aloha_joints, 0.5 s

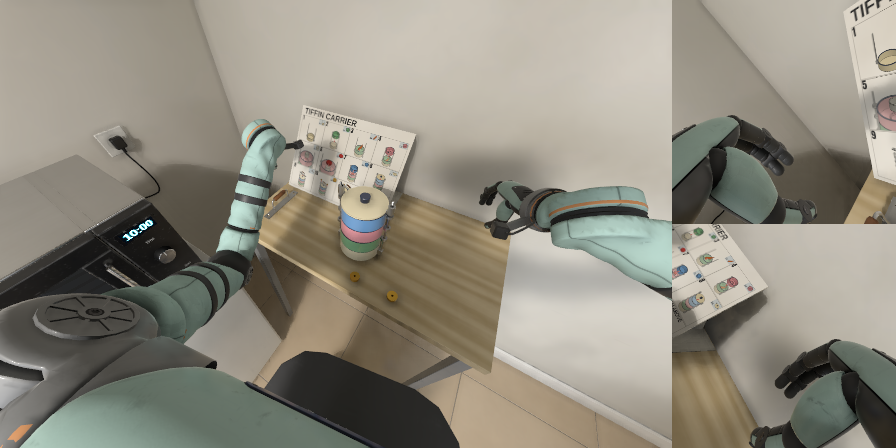R joints 57 62 -47 126 62 -86 88, 494 -155 254, 30 7 -95, 93 20 31, 40, tips 12 13 104, 17 65 105, 3 65 105. L joints 36 20 12 96 16 -107 76, 574 421 206, 29 13 -95, -58 -77 -29, 36, tips 13 -15 104, 17 -64 105, 3 -64 105. Torso joints 354. Base. Head 20 47. Camera 84 26 592, 61 23 -75, 34 -94 -1
[0.633, 0.351, 0.206, 1.675, 0.281, -1.868, 1.328, 0.45, 0.013, -0.015, 0.104, 0.017, -0.064, 0.105, 0.003, -0.064, 0.105, 1.002, 1.082, -0.826, 2.204, 1.086, -1.507, 1.539, 0.50, 0.012, 0.013, 0.104, 0.017, 0.065, 0.105, 0.003, 0.065, 0.105, 0.354, 0.000, 0.000, 0.000, 0.349, 0.824]

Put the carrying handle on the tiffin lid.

[0.673, 0.283, 0.158, 1.354, -0.006, -1.799, 1.715, 0.45, 0.013, -0.015, 0.104, 0.017, -0.064, 0.105, 0.003, -0.063, 0.105, 0.998, 1.081, -0.829, 2.204, 1.082, -1.506, 1.539, 0.49, 0.012, 0.012, 0.104, 0.017, 0.065, 0.105, 0.003, 0.065, 0.105, 0.355, 0.000, 0.000, 0.000, 0.347, 0.823]
